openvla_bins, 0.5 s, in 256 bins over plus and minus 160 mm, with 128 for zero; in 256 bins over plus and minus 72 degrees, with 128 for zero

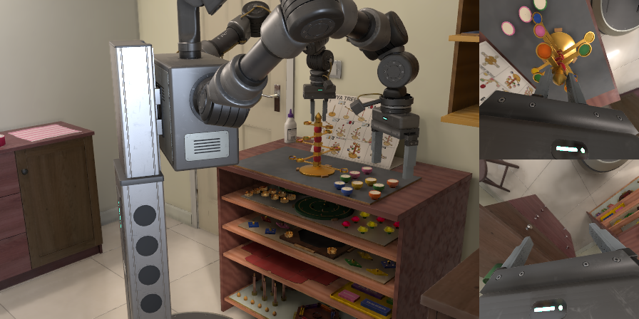R 333 12 1144, 2 96 29, -30 -27 91, 110. L 285 -151 1885, 2 96 29, -100 1 2, 30. Base. Camera 619, -2 -96 -29

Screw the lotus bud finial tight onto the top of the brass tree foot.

128 128 128 128 128 128 255 128 128 128 126 38 101 69 128 128 128
